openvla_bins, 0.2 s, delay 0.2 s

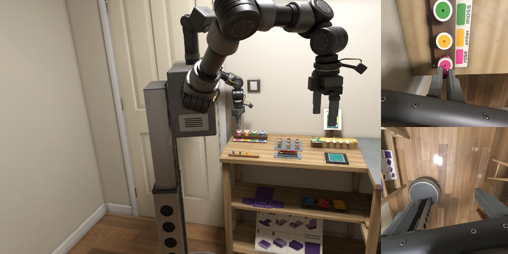R 385 -33 870, 8 94 32, -5 32 -95, 110. L 326 -18 2039, 8 94 32, -55 31 -77, 9. Base. Camera 1611, -8 -94 -32

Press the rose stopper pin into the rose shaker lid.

128 128 128 128 128 128 255 129 135 130 126 128 129 0 128 128 128
